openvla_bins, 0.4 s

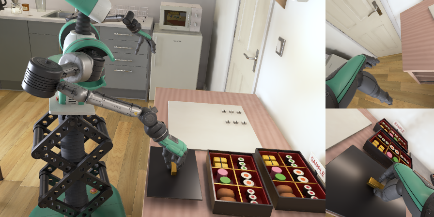R 40 202 1071, -7 90 43, 100 7 2, 5, tips 15 33 124, 16 60 126, 6 45 63, -10 41 57, -22 41 51. L -103 -331 1794, -7 90 43, -87 16 -46, 96, tips 15 12 123, 21 -106 124, 4 -106 125, -13 -107 122, -28 -104 102. Base. Camera 689, 7 -90 -43

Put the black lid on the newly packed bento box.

129 111 120 128 128 128 0 128 128 128 128 128 128 128 128 128 128 129 127 128 128 128 128 128 128 128 128 128 255 128 128 128 128 128 128 128 128 128 128 128 128 128 128 128 128 128 128
